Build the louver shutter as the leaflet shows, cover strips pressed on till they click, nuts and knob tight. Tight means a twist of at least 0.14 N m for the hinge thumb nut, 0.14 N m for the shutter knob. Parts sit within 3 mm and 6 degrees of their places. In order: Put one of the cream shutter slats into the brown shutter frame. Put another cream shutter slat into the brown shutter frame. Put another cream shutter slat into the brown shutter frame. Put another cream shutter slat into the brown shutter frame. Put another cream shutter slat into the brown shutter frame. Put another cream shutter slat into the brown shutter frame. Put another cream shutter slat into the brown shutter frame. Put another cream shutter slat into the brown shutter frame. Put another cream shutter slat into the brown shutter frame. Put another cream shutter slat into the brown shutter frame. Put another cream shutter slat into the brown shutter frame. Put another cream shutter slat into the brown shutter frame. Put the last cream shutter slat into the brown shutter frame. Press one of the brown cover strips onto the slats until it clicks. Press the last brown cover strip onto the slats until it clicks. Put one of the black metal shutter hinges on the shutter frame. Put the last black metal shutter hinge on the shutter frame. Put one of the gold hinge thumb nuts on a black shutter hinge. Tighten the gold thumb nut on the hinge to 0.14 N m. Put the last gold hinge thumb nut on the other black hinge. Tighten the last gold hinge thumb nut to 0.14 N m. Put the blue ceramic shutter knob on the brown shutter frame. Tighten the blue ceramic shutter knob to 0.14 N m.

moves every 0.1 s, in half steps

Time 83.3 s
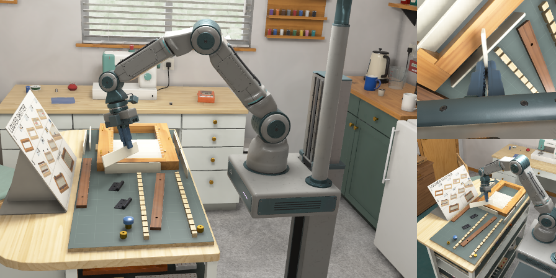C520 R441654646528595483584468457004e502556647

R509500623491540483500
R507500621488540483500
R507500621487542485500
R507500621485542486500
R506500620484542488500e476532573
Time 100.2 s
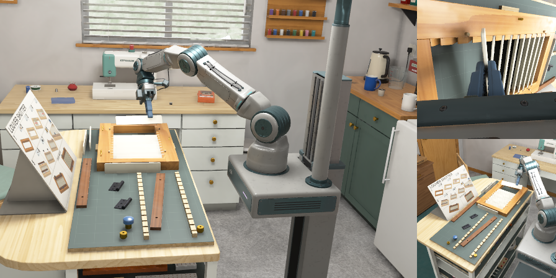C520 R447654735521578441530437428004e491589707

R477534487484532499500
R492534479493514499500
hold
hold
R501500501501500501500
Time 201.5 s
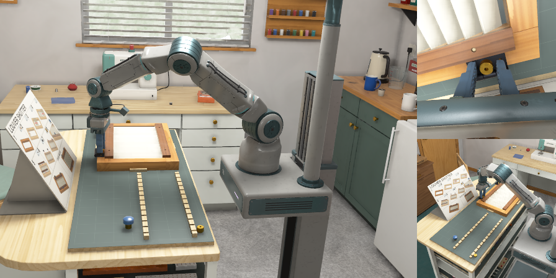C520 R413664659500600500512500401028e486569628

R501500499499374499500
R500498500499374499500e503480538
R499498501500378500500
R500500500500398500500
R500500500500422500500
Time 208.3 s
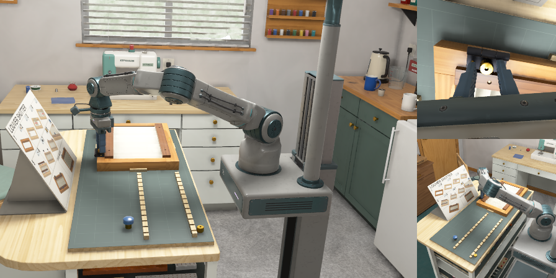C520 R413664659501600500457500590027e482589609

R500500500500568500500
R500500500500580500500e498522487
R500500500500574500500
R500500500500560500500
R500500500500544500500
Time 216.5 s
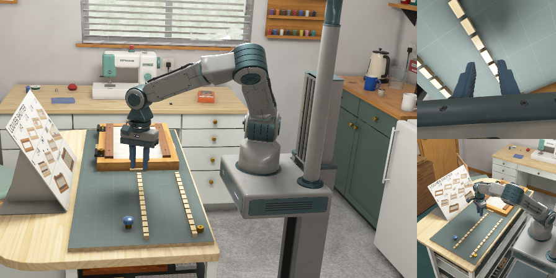C520 R456658606500600500401500514031e535565589

R579502407500398500500
R580502408499400499500
R580502408499400499500
R579504407500400500500e549476524
R579502407500398500500e542482520
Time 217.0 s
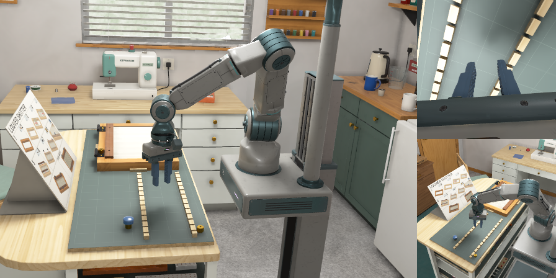C520 R475658585500600500422500438031e551556596

R579502407500398500500e535486519
R579504407500400500500e526490516
R579508407500404500500e521496506
R577522408499422499500e519508491
R571536415499442499500
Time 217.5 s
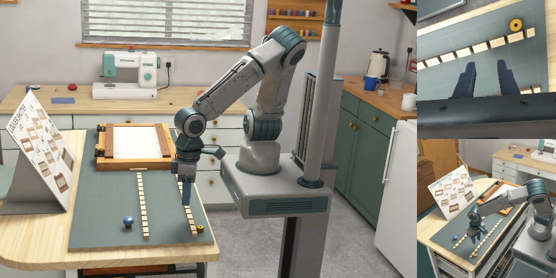C520 R497661558499600500504500400031e559554598

R556542434500466500500
R539536455500486500500
R520522478
hold
hold
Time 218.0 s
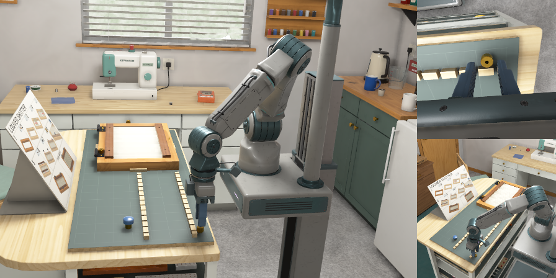C520 R506668547500600500520500402031e562559593

hold
hold
hold
R501512499
R503522497
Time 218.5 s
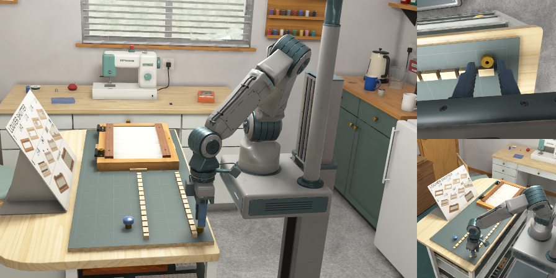C520 R506669547500600500519500402031e561559593

R503526497
R503522500
R501512501
R499504501
hold
R500500500
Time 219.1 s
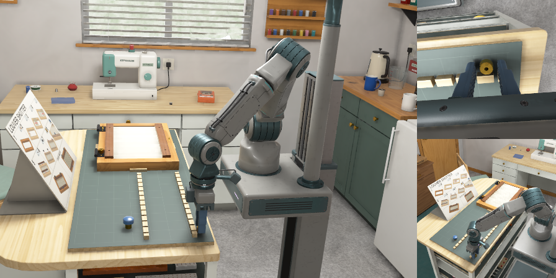C520 R506673547500600500519500402031e561561590

R500500500500500500470
hold
hold
hold
R500494500
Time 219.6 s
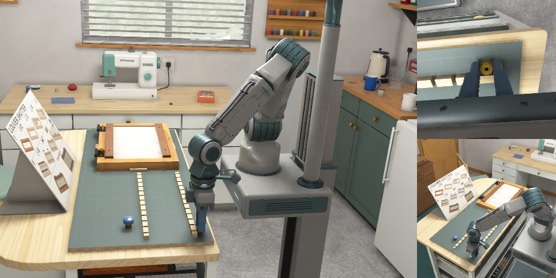C520 R506673547500600500519500402019e561561590

R500468500
R497438503500498500500e511474529
R485420527500492500500e502460545
R469424553500482500500e487452558
R451450582500474500500e468454561
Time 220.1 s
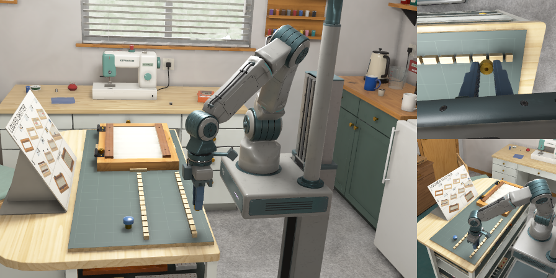C520 R502658554499600499528500404019e561553599

R439480601501468499500e457462552
R433498610501464499500e451470547
R433500610500462500500e451474547
R433500610500464500500
R433500610501464501500
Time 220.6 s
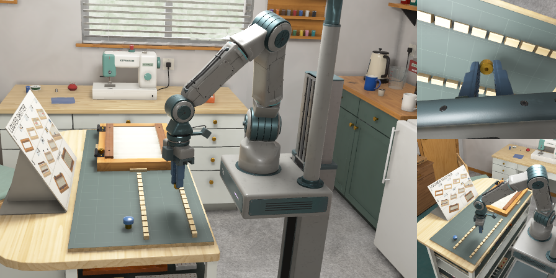C520 R487656579500600499554499416019e549545613

R433500610501464501500
R436498610500464500500
R435498611500464500500e456494530
R433500610501462501500
R435500608501462501500
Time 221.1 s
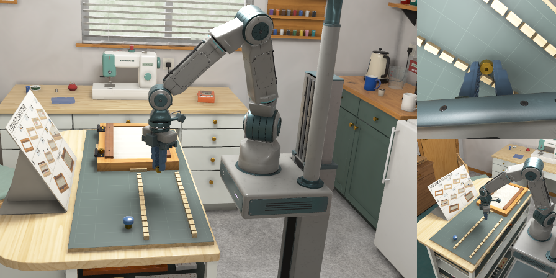C520 R468657611500600500580500440019e537542622

R433498610500464500500
R433498610500464500500
R433500610501464501500e444510519
R435500608501462501500e443514518
R435498608500462500500e439516522
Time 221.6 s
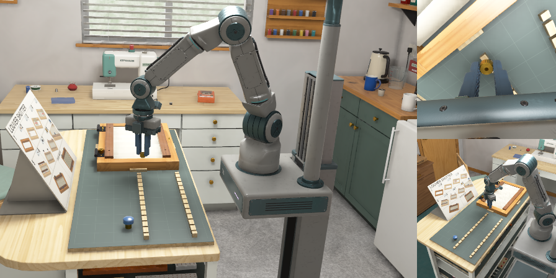C520 R451656639500600500595500469019e522544629

R433498610500464500500e436520528
R433500610501464501500e433522534
R435500608501464501500e432524538
R433498610499462501500e434528542
R433498610499462501500
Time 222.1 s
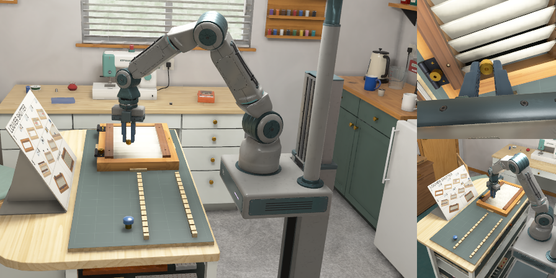C520 R435656668500600500600500501019e505550638

R435500608500464500500
R435500608501464501500
R433500610501464501500
R433498610501464501500e440548564
R435498611500464500500e440554567
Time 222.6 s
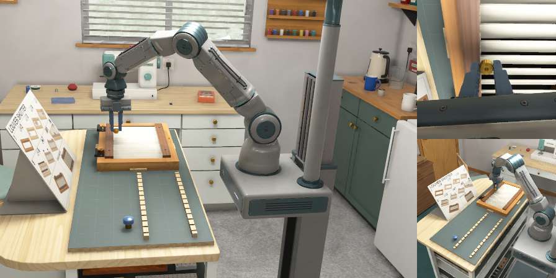C520 R420656694501600501596499529019e489561654

R435500608499464501500e443560576
R433500610499464501500e448568583
R435500608500464503500e452576587
R437502603501464501500
R452512578501474501500
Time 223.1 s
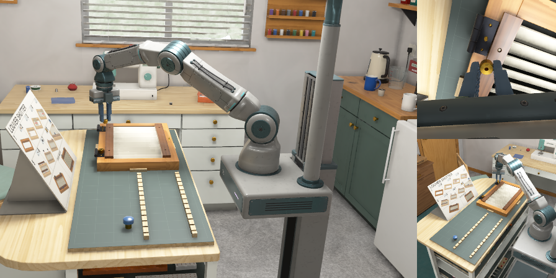C520 R402656724501600500580499560019e476580675

R469522551500484500500
R485516522500492503500
R495506506
hold
hold
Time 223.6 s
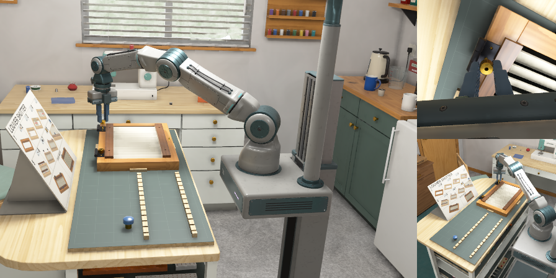C520 R399659728499600500577500564019e473587682

hold
hold
R500502500
R499506499
R499510499
R499510499
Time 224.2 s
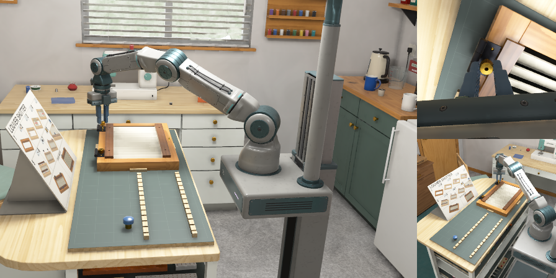C520 R399660728500600500577500564019e473588682

R500510500
R500512500
R500514500
R500512500
R500510500
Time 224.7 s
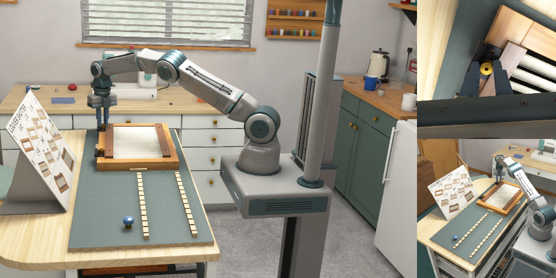C520 R399663728500600501577500564019e473589682

R500500500
hold
hold
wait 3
R500500500500526500507
R500500500500556500500
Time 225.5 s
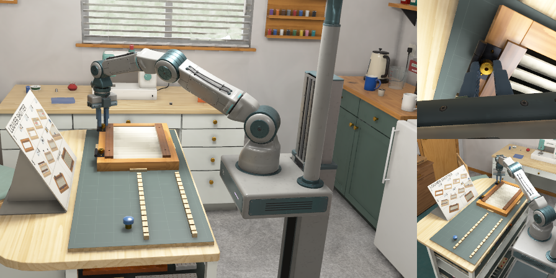C520 R399663728500600501580500560019e472589682

R500502500500586500500
R500502500500606500500
R500502500500618500500
R501502499500622500500e488512481
R501502499500622500500
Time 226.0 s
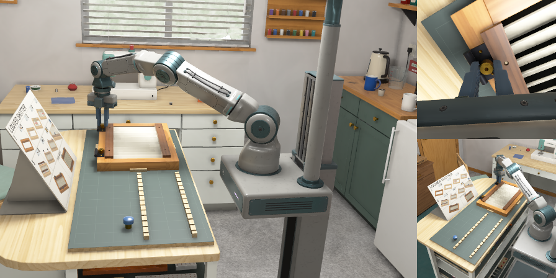C520 R399663728500600500596501472019e471590679

R500502497501620499500
R500502497499620499500
R500502497500620500500
R500502497500620500500e490514485
R500502497500622500500
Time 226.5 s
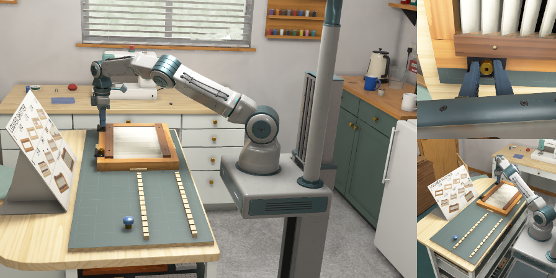C520 R399663728500600501522501402019e469593675

R500502497500622500500
R500502497500620500500
R500502497500620500500e491516489
R499502499500620500500
R499502499500620500500
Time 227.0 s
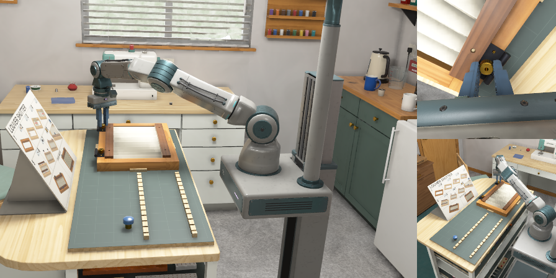C520 R399663728500600501425501434019e467597672

R499502499499620501500
R499502499499622501500e493514490
R499502499500622500500
R499502499500620500500
R499502499500620500500
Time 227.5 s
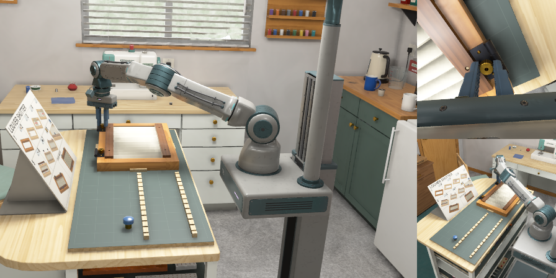C520 R399663728501600500406501534019e465600671

R499502499500622500500e494518492
R499502499500622500500
R499502499501620501500
R499502499501620501500
R499502499500620500500
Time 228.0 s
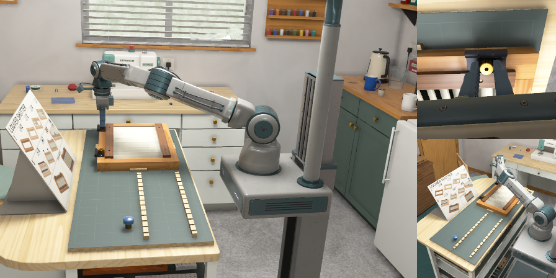C520 R399664728500600500485500599019e464603669

R499502499500618500500e494514497
R499502499500600500500
R499502499500576500500
R499502499500542500500
R499502499500516500500
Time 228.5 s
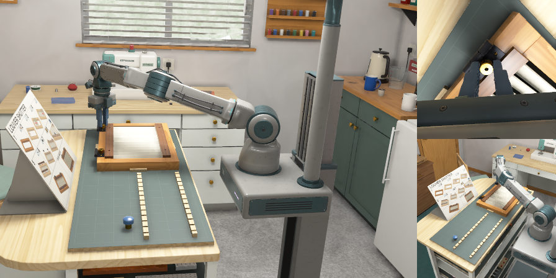C520 R399664728501600500558500581019e463605669

hold
hold
R499502499500472500510
R499502499500442500509
R500500500500410500500e501496501
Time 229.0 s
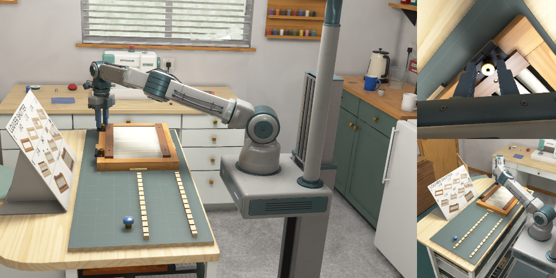C520 R399664727501600500543499590029e464604669

R501498501500388500500
R500498500500378500500
R500498500500376500500e503486506
R501500501500376500500
R500500500499376499500e504492507
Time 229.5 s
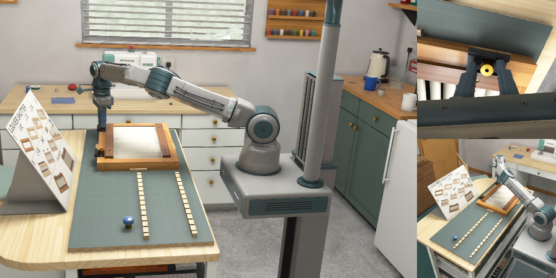C520 R399664728500600501453500588028e465601669

R500498500499376499500
R500498500500376500500
R501500499499376501500e504488504
R501500499500376500500
R500500500500376500500
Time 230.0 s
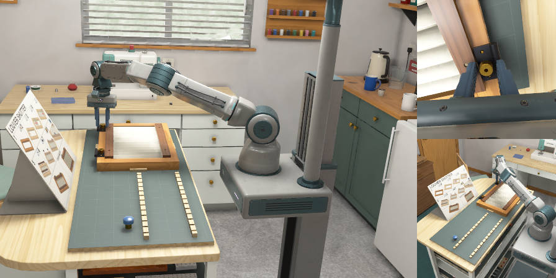C520 R399664728500600500401500487028e466599671

R500498500500376500500
R501498501499376499500e507490510
R501500501500376500500
R500502500500376500500
R500500500500376500500
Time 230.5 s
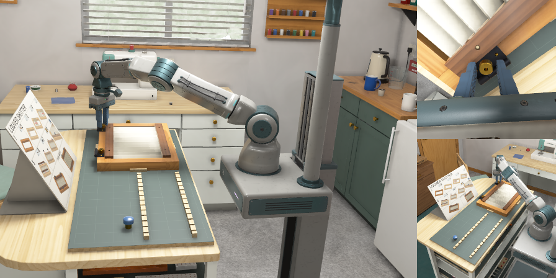C520 R399664728500600500466500406028e468595674

R500498500500376500500e505492510
R501498501500376500500
R501500499500376500500
R500500500500376500500
R500500500500376500500
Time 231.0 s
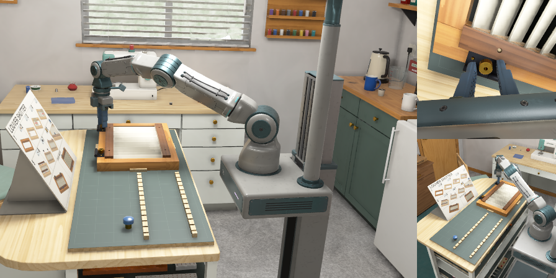C520 R399663728500600500569500427028e470592677

R500500500500380500500e506492511
R500498500500398500500
R500498500500422500500
R500498500500456500500
R500500500500484500500
